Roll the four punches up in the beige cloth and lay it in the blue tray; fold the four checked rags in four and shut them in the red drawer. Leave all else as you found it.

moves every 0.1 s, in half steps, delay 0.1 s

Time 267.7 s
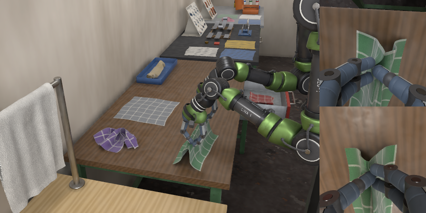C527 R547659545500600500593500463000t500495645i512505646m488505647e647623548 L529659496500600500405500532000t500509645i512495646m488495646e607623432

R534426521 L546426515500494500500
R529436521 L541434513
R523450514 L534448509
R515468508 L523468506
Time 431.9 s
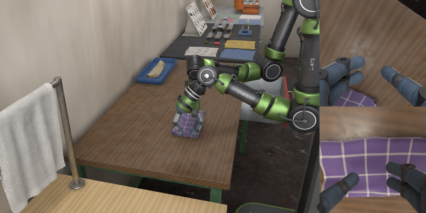C527 R536668581499600497484497401036t500473646i512526647m488526647e619621581 L523656505500600500401500486022t500520645i512481646m488481647e618624477

R468550456504520499500
R478552469502516499500
R488550483
R498544492
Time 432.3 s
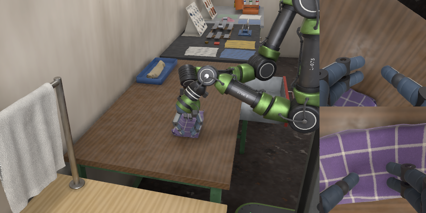C527 R531676574500600500474500403037t500473646i512526647m488526647e611618578 L523656505500600500401500486022t500520645i512481646m488481647e618624477

R501536498500502500500
R502528499
R502518499
hold
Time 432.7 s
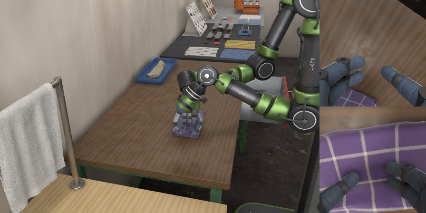C527 R531681573501600500473500404037t500473646i512526647m488526647e609618577 L523656505500600500401500486022t500520645i512481646m488481647e618624477

hold
hold
Rt500504500i500496500m500496500
Rt500505500i500495500
R502502501t500505500m500496500
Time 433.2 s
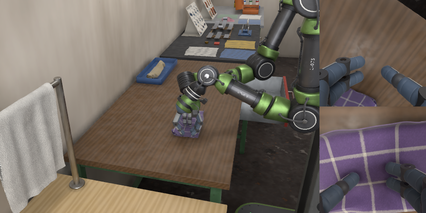C527 R530682573500600500473500404034t500474646i512525646m488525646e609618577 L523656505500600500401500486022t500520645i512481646m488481647e618624477

Rt500505500i500495500m500496500
Rt500505500i500496500m500496500
Rt500505500i500496500m500496500
Rt500505500i500496500m500496500
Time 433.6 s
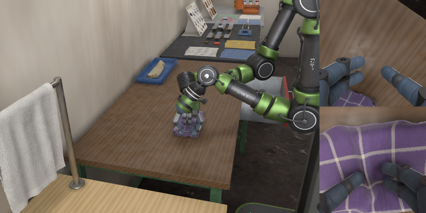C527 R530682573500600500472500404023t500479646i512520646m488520646e609618577 L523656505500600500401500486022t500520645i512481646m488481647e618624477

Rt500505500i500496500m500496500
Rt500505500i500496500m500496500
Rt500505500i500496500m500496500
Rt500505500i500496500m500496500
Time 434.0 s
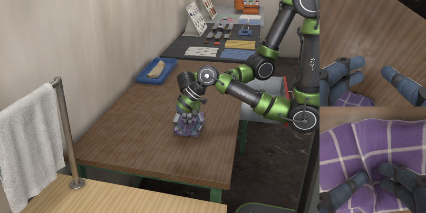C527 R530682573500600500472500404014t500485646i512516646m488516646e609618577 L523656505500600500401500486022t500520645i512481646m488481647e618624477

Rt500505500i500496500m500496500
Rt500506500i500495500m500496500
Rt500506500i500495500m500495500
Rt500501499i500495500m500495500
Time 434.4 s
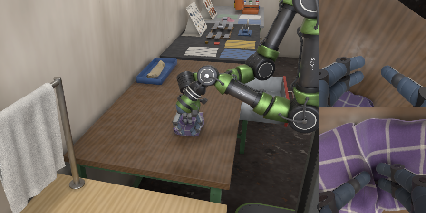C527 R530682573500600500472500404007t500489646i512513647m488513647e609618577 L523656505500600500401500486022t500520645i512481646m488481647e618624477

Ri500495500m500494500
R502504501i500495500m500494500
Ri500494500m500494500
Ri500494500m500494500
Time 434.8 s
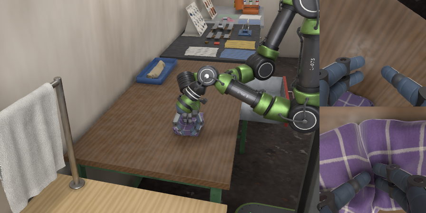C527 R530682573500600500473500404004t500488646i512508647m488509647e609618577 L523656505500600501401500486022t500520645i512481646m488481647e618624477

Rt500501500i500494500m500493500
Rt500501500i500494499m500493499
Rt500505498i500496498m500496498
Rt500510496i500493496m500493496
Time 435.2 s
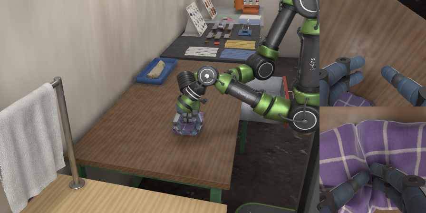C527 R530682573500600500473500404002t500486646i512504648m488505648e609618577 L523656505500600501401500486022t500520645i512481646m488481647e618624477

R505504503t500514495i500491496m500491496
R505498503500496500500t500513495i500491496
R504488501498494501500
R504474501496488501500
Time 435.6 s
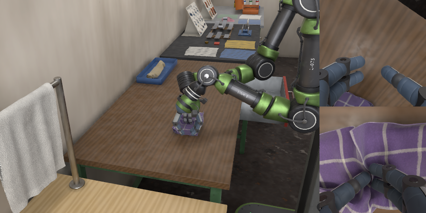C527 R530682574500600500473500404000t500489646i512504647m488504647e609618577 L523656505500600500401500486022t500520645i512481646m488481647e618624477

R502458501496484501500
R502444501496478501500
R502436501496476501500
R502428501497472503500
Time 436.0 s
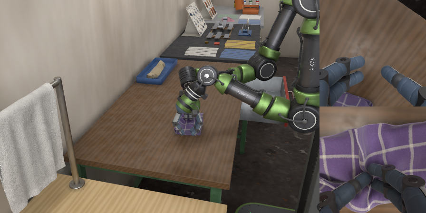C527 R530676573500600498482498402000t500489645i512503647m488503647e611619578 L523656505500600500401500486022t500520645i512481646m488481647e618624477

R503420503497468503500
R503416503497466503500
R504414505499464502500
R507418510499468502500
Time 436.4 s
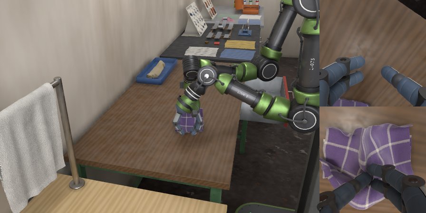C527 R530664574499600496498496400000t500490645i512503647m488503647e614620578 L523656505500600500401500486022t500520645i512481646m488481647e618624477

R512424519500472500500
R519432536500478500500
R528438552502482499500
R539442572502484499500
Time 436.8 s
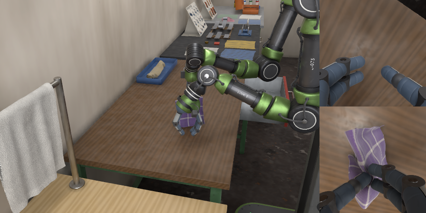C527 R532653577499600495513496401000t500490645i512503647m488503647e616620579 L523656505500600500401500486022t500520645i512481646m488481647e618624477

R547448586502484501500
R547456586502486501500
R542466575502490499500
R530478551502494499500
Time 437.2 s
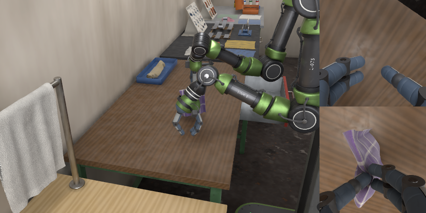C527 R538645589499600496521496402000t500490645i512503647m488503647e621622583 L523656505500600501401500486022t500520645i512481646m488481647e618624477

R517488528502496499500
hold
hold
hold
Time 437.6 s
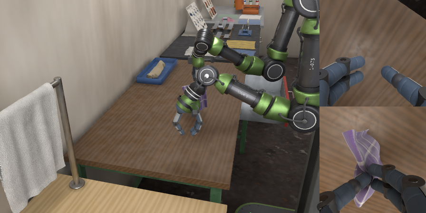C527 R541643594499600497523497403000t500490645i512503647m488503647e624622584 L523656505500600500401500486022t500520645i512481646m488481647e618624477

hold
hold
hold
R515498514500502500500
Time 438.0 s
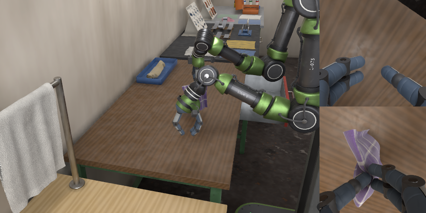C527 R541643594499600497523497403000t500490645i512503647m488503647e624622584 L523656505500600500401500486022t500520645i512481646m488481647e618624477

R528498531500504500500
R549498556502506499500
R565498574502508499500
R577498587502510499500
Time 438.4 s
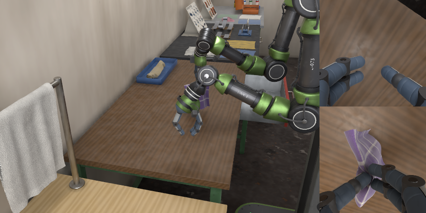C527 R545643599499600497521497402000t500490645i512503647m488503647e626623585 L523656505500600500401500486022t500520645i512481646m488481647e618624477

R583498592502510499500
R585498593502510499500
R587498593504510499500
R588498590504510499500
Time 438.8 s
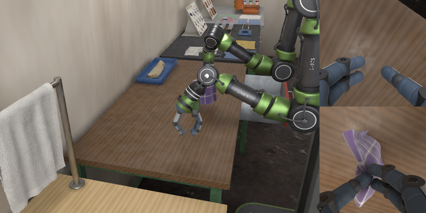C527 R557643613499600498516498401000t500490645i512503647m488503647e636624586 L523656505500600500401500486022t500520645i512481646m488481647e618624477

R588498590504510499500
R590498588504512499500
R591498587504512499500
R591498585504512499500
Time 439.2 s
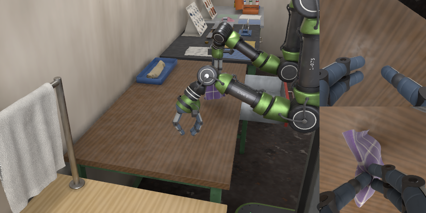C527 R570643627500600499510499401000t500490645i512503647m488503647e645624585 L523656505500600500401500486022t500520645i512481646m488481647e618624477

R593498585504512499500
R595500584502512499500
R599500583502512499500
R604500581502514499500
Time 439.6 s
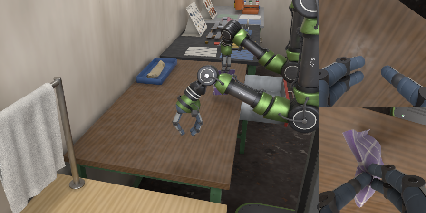C527 R584643640500600499504499400000t500490645i512503647m488503647e650624581 L523656505500600500401500486022t500520645i512481646m488481647e618624477

R609500582502514499500
R613502581502514499500
R614502580502514499500
R614502578501514498500
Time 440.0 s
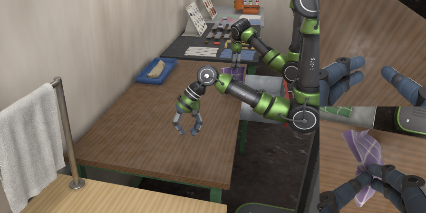C527 R600643653500600499497499400000t500490645i512503647m488503647e651623576 L523656506500600500401500486022t500520645i512481646m488481647e618624477

R614502578501516498500
R611504577501516498500
R611504577502516499500
R606506574502514499500
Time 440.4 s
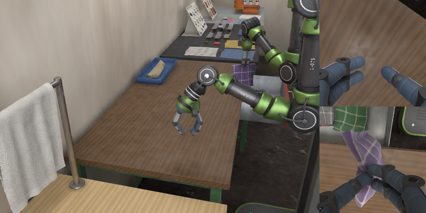C527 R617644664500600499489499401000t500490645i512503647m488503647e647623575 L523656505500600500401500486022t500520645i512481646m488481647e618624477

R602506573502514499500
R595506571502514499500
R588506569501514498500
R579508566502514499500
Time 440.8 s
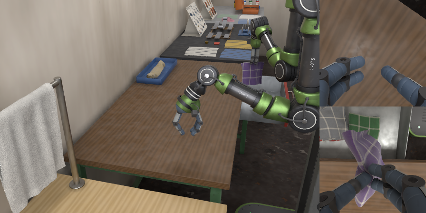C527 R632645676500600500481500402000t500490645i512503647m488503647e643624580 L523656506500600500401500486022t500520645i512481646m488481647e618624477

R570512564502512499500
R564520564
R560530565501506498500
R555542565501506498500
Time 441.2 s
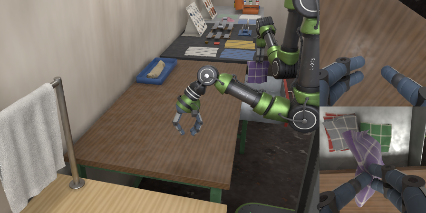C527 R642647686500600500476500403000t500490645i512503647m488503647e642624588 L523656506500600500401500486022t500520645i512481646m488481647e618624477

R552552561
R549558556500506500500
R543560552
R534562542502504499500
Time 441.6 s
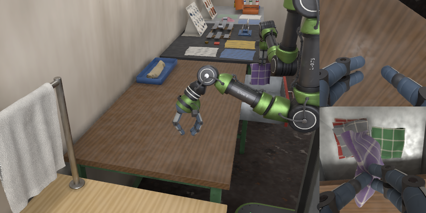C527 R651656697500600499473499404000t500490645i512503647m488503647e643623597 L523656506500600500401500486022t500520645i512481646m488481647e618624477

R526560536502504499500
R516558526
R511554522
R507552517
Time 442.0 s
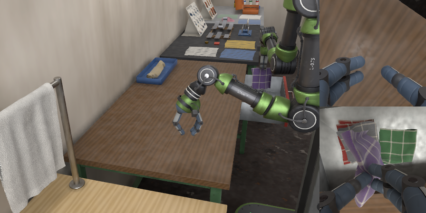C527 R654665702500600500471500404000t500490645i512503647m488503647e643623600 L523656506500600500401500486022t500520645i512481646m488481647e618624477

R504550513
R503544510
R499536504
R501522502
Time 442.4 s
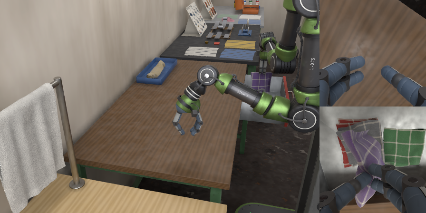C527 R654672704500600500471500404000t500490645i512503647m488503647e643623601 L523656506500600500401500486022t500520645i512481646m488481647e618624477

hold
hold
R501500498
hold
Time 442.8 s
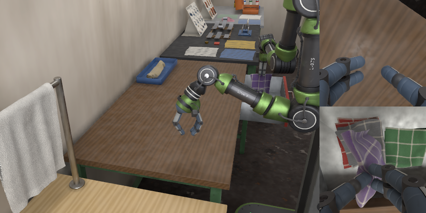C527 R654674704501600500471500404000t500490645i512503647m488503647e643623601 L523656506500600500401500486022t500520645i512481646m488481647e618624477

hold
hold
hold
hold
R501498496
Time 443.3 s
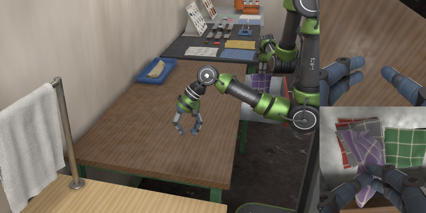C527 R654675704501600500471500404000t500490645i512503647m488503647e643623601 L523656506500600500401500486022t500520645i512481646m488481647e618624477

hold
hold
hold
hold
hold
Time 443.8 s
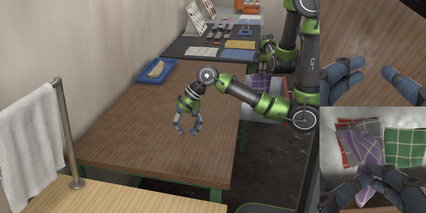C527 R654675704501600500471500404000t500490645i512503647m488503647e643623601 L523656506500600500401500486022t500520645i512481646m488481647e618624477

hold
R500504494
R496510489
R494520481502500499500
R492526473504500499500
